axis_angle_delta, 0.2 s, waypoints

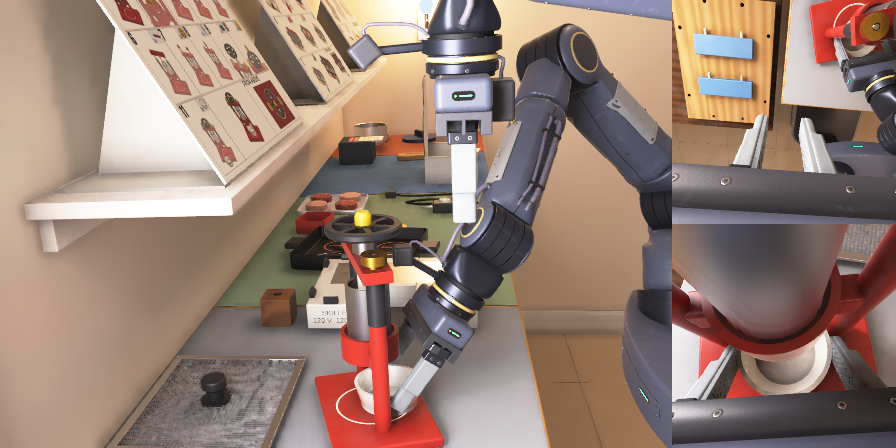R 512 179 41, 59 17 -79, 28 -96 0, 86. L 421 341 317, 0 0 -100, 0 -100 0, 30. Base. Camera 430 1012 500, 16 -95 -28, -99 -15 -7

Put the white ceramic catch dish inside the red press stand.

right position: 0.0 0.0 0.0; rotation: -0.03 0.07 1.00 0.5; gripper: 10.1
left position: 0.0 0.0 0.0
base: 0.0 0.0 0.0
